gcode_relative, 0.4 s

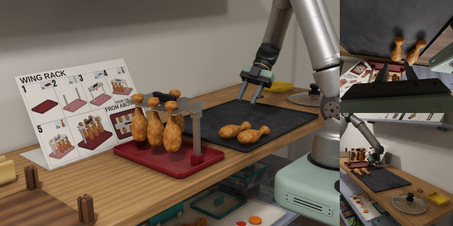R 411 -79 122, 1 65 -76, -98 -16 -15, 43. Camera -421 1143 514, 68 -68 -29, -71 -70 -3

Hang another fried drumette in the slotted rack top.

G91 G1 X-1.0 Y-29.0 Z-18.8 A6.3 B7.3 C-6.2 S42.9
